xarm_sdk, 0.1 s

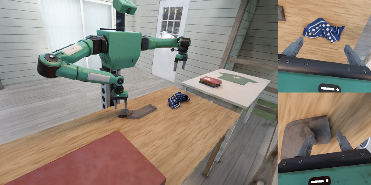R 394 -215 860, 10 9 -99, -73 -67 -13, 63. L 475 310 1092, -1 -1 -100, 0 100 -1, 110. Base. Camera 1084 -690 1391, -66 61 -44, 65 75 7
right.set_servo_cartesian([394.4, -215.4, 859.9, -172.6, -0.1, -47.6])
right.set_gripper_position(486)
left.set_servo_cartesian([474.5, 309.9, 1091.5, -179.7, -0.3, 179.9])
left.set_gripper_position(850)
base.move(0.0, 0.0, 0.0)

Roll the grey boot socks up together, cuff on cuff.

right.set_servo_cartesian([392.6, -218.8, 841.2, -171.7, -0.1, -47.1])
left.set_servo_cartesian([474.8, 310.0, 1091.4, -179.6, -0.3, 179.9])
